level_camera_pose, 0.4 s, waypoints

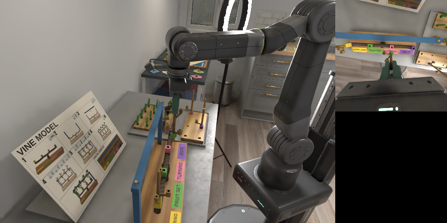R 41 373 648, 0 100 0, -2 0 100, 8. Base. Camera 692, 2 51 86, 100 -4 0
R510593412500600500498500600008 B500500500

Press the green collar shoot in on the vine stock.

R503591388500600500446500584000
